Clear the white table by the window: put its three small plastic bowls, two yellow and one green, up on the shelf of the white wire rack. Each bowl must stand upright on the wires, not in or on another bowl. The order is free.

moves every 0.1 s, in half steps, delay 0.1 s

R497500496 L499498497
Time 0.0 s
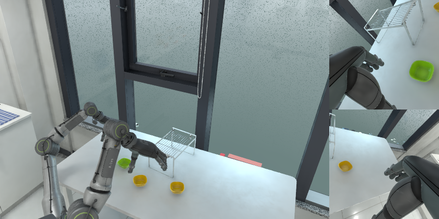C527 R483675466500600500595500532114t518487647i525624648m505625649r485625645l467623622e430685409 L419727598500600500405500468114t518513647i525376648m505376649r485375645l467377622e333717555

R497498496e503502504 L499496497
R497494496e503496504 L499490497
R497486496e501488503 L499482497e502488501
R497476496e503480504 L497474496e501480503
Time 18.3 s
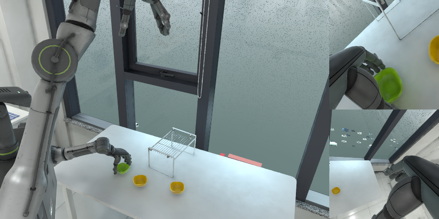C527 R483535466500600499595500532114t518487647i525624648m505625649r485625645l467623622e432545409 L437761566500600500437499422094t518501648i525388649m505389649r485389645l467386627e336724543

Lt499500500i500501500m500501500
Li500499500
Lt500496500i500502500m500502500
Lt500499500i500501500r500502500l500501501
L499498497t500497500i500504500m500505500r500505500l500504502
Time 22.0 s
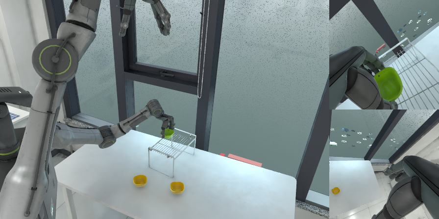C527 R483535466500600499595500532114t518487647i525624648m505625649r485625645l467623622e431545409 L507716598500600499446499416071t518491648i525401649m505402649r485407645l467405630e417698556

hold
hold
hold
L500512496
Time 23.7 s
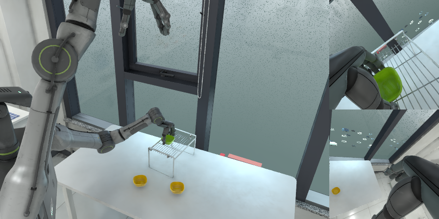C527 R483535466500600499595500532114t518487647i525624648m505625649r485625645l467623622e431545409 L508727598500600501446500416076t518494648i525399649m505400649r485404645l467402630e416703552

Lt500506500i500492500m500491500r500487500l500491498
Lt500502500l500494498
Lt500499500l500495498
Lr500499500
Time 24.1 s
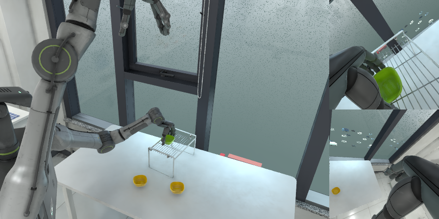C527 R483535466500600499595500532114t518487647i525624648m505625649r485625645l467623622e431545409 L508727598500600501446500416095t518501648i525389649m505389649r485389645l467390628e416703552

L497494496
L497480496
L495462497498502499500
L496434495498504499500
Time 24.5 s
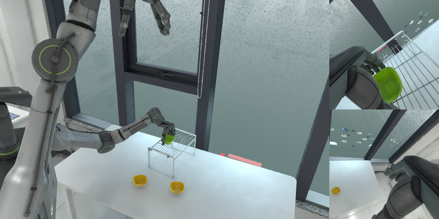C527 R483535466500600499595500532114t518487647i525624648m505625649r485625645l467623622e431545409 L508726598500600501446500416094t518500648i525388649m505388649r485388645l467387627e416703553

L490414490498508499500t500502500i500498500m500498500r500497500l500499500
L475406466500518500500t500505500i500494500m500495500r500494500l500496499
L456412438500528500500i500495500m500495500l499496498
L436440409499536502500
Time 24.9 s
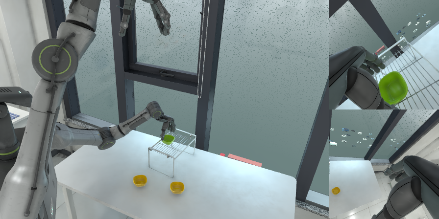C527 R483535466500600499595500532114t518487647i525624648m505625649r485625645l467623622e431545409 L507716596501600500443500418100t518503648i525385649m505386649r485385645l467385626e415699556

L421468389499542502500
L413494378499546502500
L412510373499548502500
L412522373497550501500
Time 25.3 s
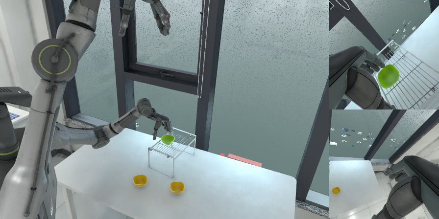C527 R483535466500600499595500532114t518487647i525624648m505625649r485625645l467623622e431545409 L496709582501600501427501431105t518505648i525383649m505383649r485382645l467386627e405702560

L413532374496550503500
L416544378496550503500
L419556381496548503500
L424572388498546504500
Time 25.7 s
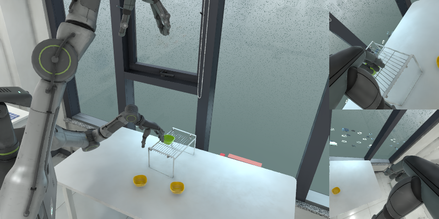C527 R483535466500600499595500532114t518487647i525624648m505625649r485625645l467623622e431545409 L482714560501600501410501456105t518505648i525383649m505383649r485382645l467386627e387710559

L430588399497542501500
L438608412497534501500
L450620428497524501500
L465622447
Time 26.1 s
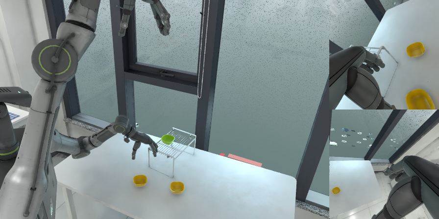C527 R483535466500600499595500532114t518487647i525624648m505625649r485625645l467623622e431545409 L472726547500600501403501474105t518505648i525383649m505383649r485382645l467386627e377719554

L476612464
L486592479
L491568488
L495542493
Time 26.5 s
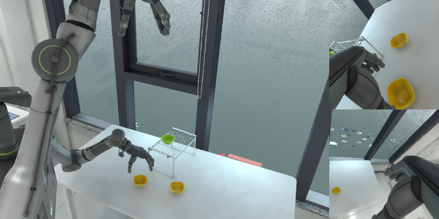C527 R483535466500600499595500532114t518487647i525624648m505625649r485625645l467623622e431545409 L468744540500600500402500480105t518505648i525383649m505383649r485382645l467386627e368731540

hold
hold
hold
hold
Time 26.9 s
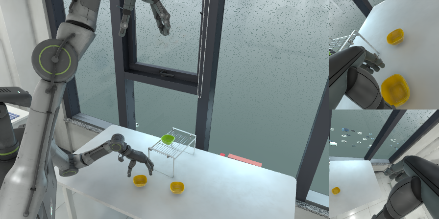C527 R483535466500600499595500532114t518487647i525624648m505625649r485625645l467623622e431545409 L467749540500600500402500480105t518505648i525383649m505383649r485382645l467386627e366734536

L498514499500502500500
L498530499
L498546499503502499500
L498552499503502499500t500498500i500501500m500502500r500501500l500502501
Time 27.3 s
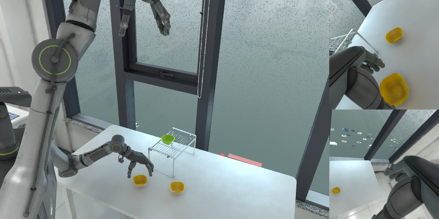C527 R483535466500600499595500532114t518487647i525624648m505625649r485625645l467623622e431545409 L467752540500600499402500481105t518505648i525383649m505383649r485382645l467386627e366734536

L497550496t500495500i500505500m500505500r500505500
L496544498
L499528497t500496500i500504500m500505500r500505500
Li499500500m500501500r500503500
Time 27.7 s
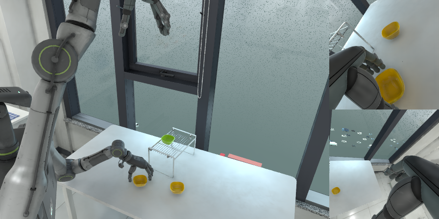C527 R483535466500600499595500532114t518487647i525624648m505625649r485625645l467623622e431545409 L467760540500600500402500481095t518501648i525388649m505388649r485387645l468388628e363737531

Lt500494501i500503500m500502500
Lt500499500i500502500
Lt500497500i500501500
Lt500502499i500501500
Lt500499500m500501500r500503500l500502501
L499500497t500500499r500501500l500501501
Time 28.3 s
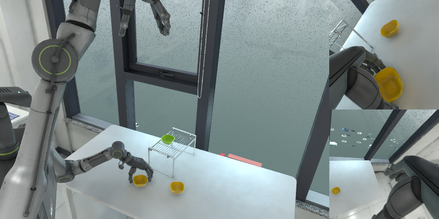C527 R483535466500600499595500532114t518487647i525624648m505625649r485625645l467623622e431545409 L467761540500600500402500481089t518497648i525390649m505390649r485389645l468388628e363738529

L499500497498500499500t500496500i500503500m500505500r500504500l500504501
Lt500495500i500504500r500505500l500505501
Lt500494500i500504500m500505500l499505501
Lt500495500i500504500m500505500r500505500l499501499
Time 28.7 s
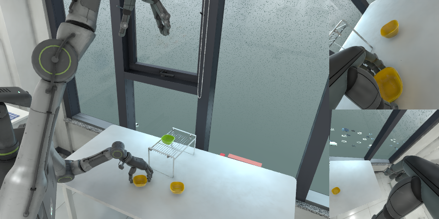C527 R483535466500600499595500532114t518487647i525624648m505625649r485625645l467623622e431545409 L467762540500600500402500481081t518493648i525394649m505395649r485395645l469398631e363738529

Lt500495500i500504500m500505500r500505500l499498499
Lt500495500i500504500m500505500r500505500l499497498
Lt500501500i500505500m500505500r500505500l499496498
L498496499t500497500i500501500m500501500l499499498
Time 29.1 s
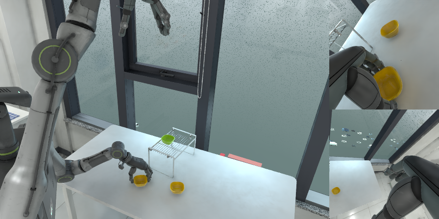C527 R483535466500600499595500532114t518487647i525624648m505625649r485625645l467623622e431545409 L467762540500600500402500481072t518489648i525398649m505400649r486401645l469402632e362738529

L498484499t500492500i500501500
L498466499502500501500
L501442498502504501500t500492500i500503500m500502499r500501500l499501499
L506418501502510501500i500505500m500504499
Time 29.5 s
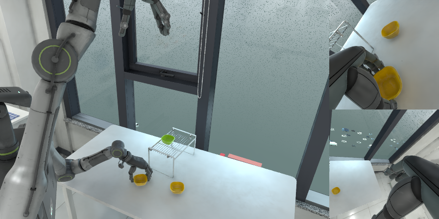C527 R483535466500600499595500532114t518487647i525624648m505625649r485625645l467623622e431545409 L467759540500600500402500481071t518487648i525398649m505399649r486403645l468401630e363738530

L518398509500520500500t500494500
L530382521500528500500i500504500
L542376532499534502500
L552374539499538502500
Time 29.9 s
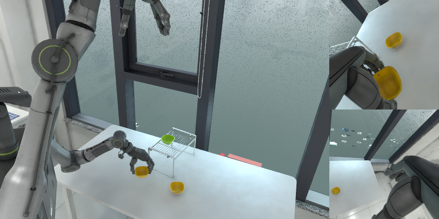C527 R483535466500600500595500532114t518487647i525624648m505625649r485625645l467623622e431545409 L471742542500600500400500494071t518488648i525398649m505399649r486404645l467402630e370727546

L562378545500540500500
L571384550500540500500
L579394556500542500500
L587406563500542500500
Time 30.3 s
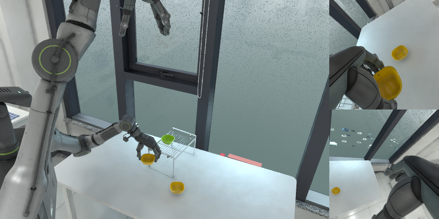C527 R483535466500600499595500532114t518487647i525624648m505625649r485625645l467623622e431545409 L480726549499600501401499513071t518488648i525398649m505399649r486404645l467402630e380715557

L595422569498542499500
L602436573499540497500
L602452573499538497500
L601466570501534498500
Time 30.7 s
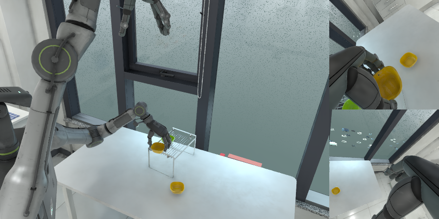C527 R483535466500600500595500532114t518487647i525624648m505625649r485625645l467623622e431545409 L495715560499600500406499535071t518488648i525398649m505399649r486404645l467402630e397702563

L588488564501530498500
L575512554503526499500
L553530537503520499500
L530538521503514499500
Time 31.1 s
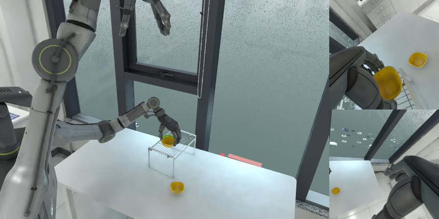C527 R483535466500600499595500532114t518487647i525624648m505625649r485625645l467623622e431545409 L509713571499600499414500551071t518488648i525398649m505399649r486404645l467402630e415692561

L511532508
hold
hold
hold
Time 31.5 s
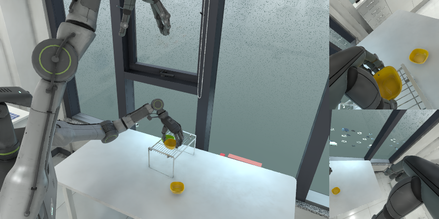C527 R483535466500600499595500532114t518487647i525624648m505625649r485625645l467623622e431545409 L512718573499600500416500554071t518488648i525398649m505399649r486404645l467402630e420690559

hold
L500512496501500498500
L502524496
L499536497
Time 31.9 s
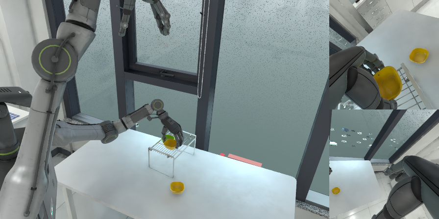C527 R483535466500600499595500532114t518487647i525624648m505625649r485625645l467623622e431545409 L512719573500600500416500554071t518488648i525398649m505399649r486404645l467402630e420691558

L499538497
L499534497
L499526497t500495500i500503500m500502500
L499518497t500498500i500501500m500501500
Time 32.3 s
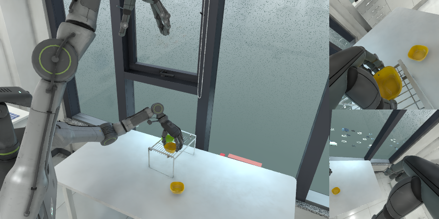C527 R483535466500600499595500532114t518487647i525624648m505625649r485625645l467623622e431545409 L512725573500600500416500554071t518488648i525398649m505399649r486404645l467402630e419694557

Lt500501500i500499500m500499500
L497504496r500499500l500499500
Lt500501500i500499500m500499500r500498500l500498500
Lt500501500i500499500m500499500l500498500
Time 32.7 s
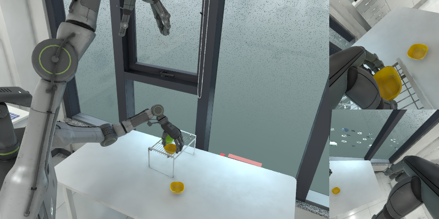C527 R483535466500600499595500532114t518487647i525624648m505625649r485625645l467623622e431545409 L512727573500600500416500554073t518489648i525397649m505398649r486404645l467402630e419695557

Lt500503500i500497500m500497500r500496500l500497500
Lt500507500i500494500m500493500r500491500l500492500
L499496497t500510500i500491500m500491500r500486500l500490499
Li500494500
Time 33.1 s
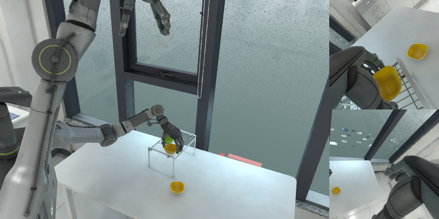C527 R483535466500600499595500532114t518487647i525624648m505625649r485625645l467623622e431545409 L512728573500600500416500554087t518496648i525390649m505391649r485393645l467392629e419695557

Li500498500l500494498
hold
Ll500498499
L497494496
L496482498
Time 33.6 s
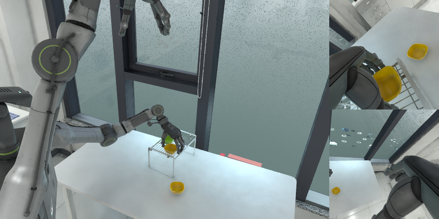C527 R483535466500600499595500532114t518487647i525624648m505625649r485625645l467623622e431545409 L512727573500600500416500554094t518500648i525388649m505388649r485388645l468389628e419695557

L496464498
L496438498
L499422490t500502500i500499500m500498500r500498500l499496498
L506426460t500505500i500495500m500495500r500495500l499493497
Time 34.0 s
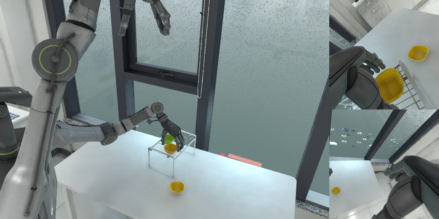C527 R483535466500600499595500532114t518487647i525624648m505625649r485625645l467623622e431545409 L512722573500600500416500554094t518500648i525388649m505388649r485388645l468389628e419693558

L514448423500498500500t500505500m500495500r500495500
L520482391500496500500
L524514372500490500500
L526538368500478500500
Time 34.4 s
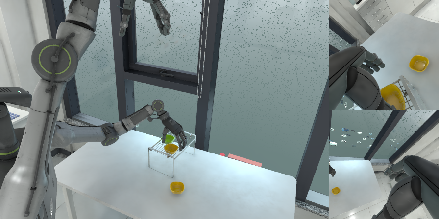C527 R483535466500600499595500532114t518487647i525624648m505625649r485625645l467623622e431545409 L514716559500600501415500553105t518506648i525383649m505383649r485382645l467383626e421696554

L525554370498468499500
L523566376498458499500
L521574384498454499500
L518588396498452499500
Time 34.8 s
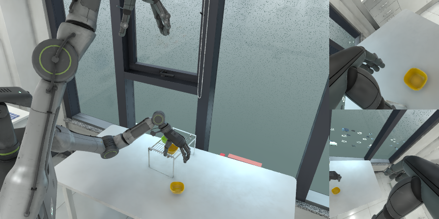C527 R483535466500600499595500532114t518487647i525624648m505625649r485625645l467623622e431545409 L518724542500600500407500538105t518506648i525383649m505383649r485382645l467383626e422707544

L516598411500454500500
L511602433500458500500
L508598452500464500500
L504582472501472498500
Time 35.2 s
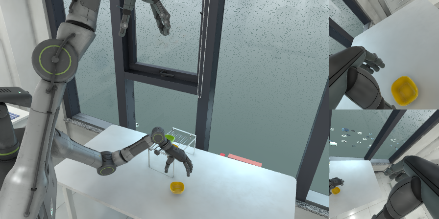C527 R483535466500600499595500532114t518487647i525624648m505625649r485625645l467623622e431545409 L521739529500600499401500514105t518506648i525383649m505383649r485382645l467383626e422721527

L500562484501482498500
L498538492503490499500
hold
hold
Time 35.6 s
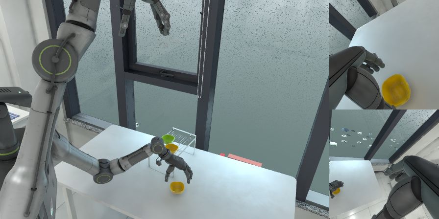C527 R483535466500600499595500532114t518487647i525624648m505625649r485625645l467623622e431545409 L521749527500600500400500504105t518506648i525383649m505383649r485382645l467383626e419728519

hold
L499498497
hold
L499500497
L499512497
L497530496
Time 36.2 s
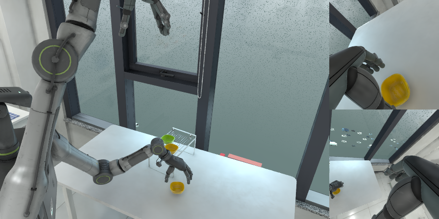C527 R483535466500600499595500532114t518487647i525624648m505625649r485625645l467623622e431545409 L521750527500600500400500503105t518506648i525383649m505383649r485382645l467383626e419728518

L496544498
L496552498t500498500i500502500m500502500r500501500l500502501
L498548499t500495500i500505500m500505500r500505500l500504502
L498540499t500495500i500505500m500505500l500504502
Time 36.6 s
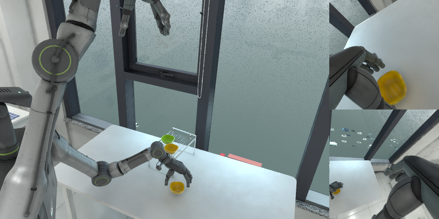C527 R483535466500600499595500532114t518487647i525624648m505625649r485625645l467623622e431545409 L521756526500600500400500503102t518504648i525385649m505384649r485383645l467385626e417730516

L498528499t500495500i500504500m500505500r500505500
Lt500496500m500501500r500503500
Lt500499500m500501500r500501500
Lt500498500i500502500m500501500r500501500
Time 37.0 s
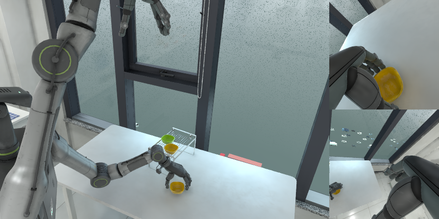C527 R483535466500600499595500532114t518487647i525624648m505625649r485625645l467623622e431545409 L521761527500600500400500503091t518498648i525390649m505389649r486389645l467388628e416731515

Lt500501500i500501500
hold
Lt500499500i500502500m500502500r500501500l500502501
L499498497498500499500t500496500i500505500m500505500r500505500l500504502
Lt500496500i500505500m500505500l500504502
L499500497t500496500i500505500m500505500r500505500l500503501
Lt500496500i500505500m500505500r500505500l500505501
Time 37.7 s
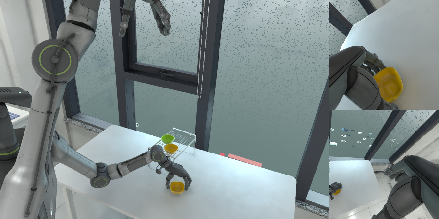C527 R483535466500600499595500532114t518487647i525624648m505625649r485625645l467623622e431545409 L521761526500600500400500503083t518495648i525395649m505394649r486394645l467391629e415731515

Lt500496500i500505500m500505500r500505500l500504500
Lt500496500i500505500m500505500r500505500l499501499
Lt500501500i500501500m500505500r500505500
Lt500501500m500505500r499505500
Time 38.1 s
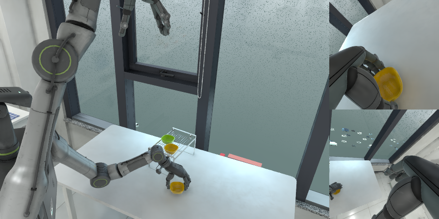C527 R483535466500600499595500532114t518487647i525624648m505625649r485625645l467623622e431545409 L521762526500600499400500503073t518491648i525400649m505400649r486400645l469401632e415731515

L499494497t500497500i500501500m500499500r499505500l499498498
L499480497502500501500t500491500i500503500m500499500r500503500l499502498
L498462499502498501500t500491500i500504500l499504498
L498432499502494501500i500505500m500503500r500501500
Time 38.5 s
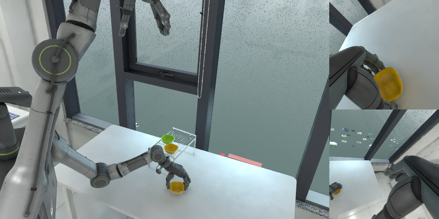C527 R483535466500600499595500532114t518487647i525624648m505625649r485625645l467623622e431545409 L521761526500600499400500503073t518491648i525401649m505401649r485406645l468401631e416731515

L498408499502486501500l500501500
L499382497502478501500r500501500l500501500
L500364500500472500500
L502352508500466500500
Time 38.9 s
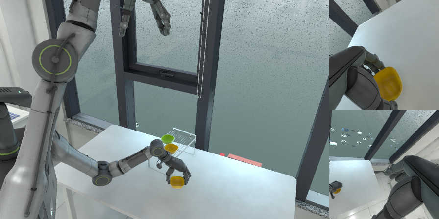C527 R483535466500600499595500532114t518487647i525624648m505625649r485625645l467623622e431545409 L521749527500600500400500497071t518490648i525401649m505401649r485406645l467404630e418729517

L502350522499464502500
L506358544499460502500
L508370570501458503500
L513392598502456501500
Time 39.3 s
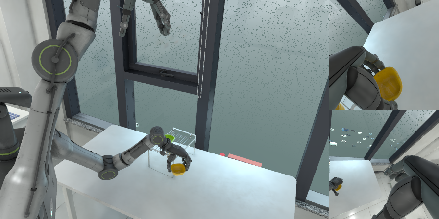C527 R483535466500600500595500532114t518487647i525624648m505625649r485625645l467623622e431545409 L521727530500600500402500479071t518490648i525401649m505401649r485406645l467405630e426721521

L516416618502456501500
L516444634500456500500
L517464641501456498500
L517480645501454498500
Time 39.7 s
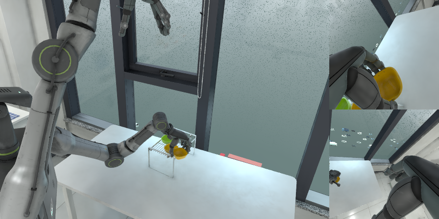C527 R483535466500600500595500532114t518487647i525624648m505625649r485625645l467623622e431545409 L524713546499600500410499457071t518490648i525401649m505401649r485406645l467405630e432709532

L518490648503456499500
L520494649503456499500
L519496651503458499500
L518496648503460499500
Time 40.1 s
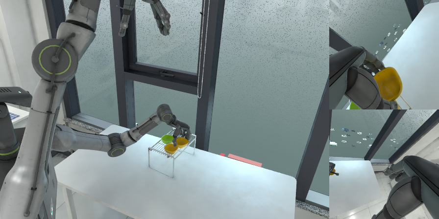C527 R483535466500600500595500532114t518487647i525624648m505625649r485625645l467623622e431545409 L527711570499600499423499436071t518490648i525401649m505401649r485406645l467405630e434699541

L517498645504462497500
L516510631504466497500
L511524610504472497500
L507536576503480499500
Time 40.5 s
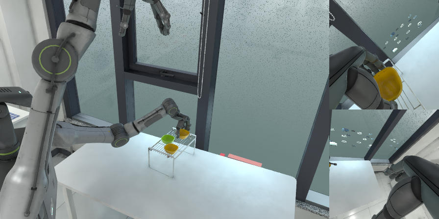C527 R483535466500600500595500532114t518487647i525624648m505625649r485625645l467623622e431545409 L531712595499600499439498420071t518490648i525401649m505401649r485406645l467405630e439684547

L503538545503486499500
L501528519
L500518504
hold
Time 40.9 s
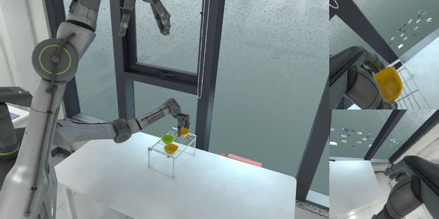C527 R483535466500600499595500532114t518487647i525624648m505625649r485625645l467623622e431545409 L531717603499600499446499416071t518490648i525401649m505401649r485406645l467405630e440682547

L497502496503500499500
hold
hold
L497510496
